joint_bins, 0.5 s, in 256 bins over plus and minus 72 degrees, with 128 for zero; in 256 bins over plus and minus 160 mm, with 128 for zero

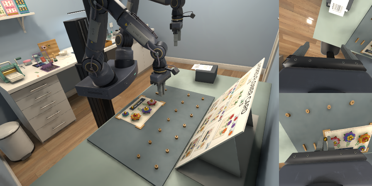R joints -19 33 -25 104 -10 45 25, 457 -225 75, 0 0 -100, -34 -94 0, 12. L joints -22 24 -9 89 -17 73 19, 469 162 228, 0 0 -100, 0 -100 0, 110. Torso joints 503. Base. Camera 653 -888 522, -37 76 -53, 92 36 -13

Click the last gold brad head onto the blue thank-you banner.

118 112 120 164 117 109 139 19 128 128 128 128 128 128 128 255 128 128 128 128
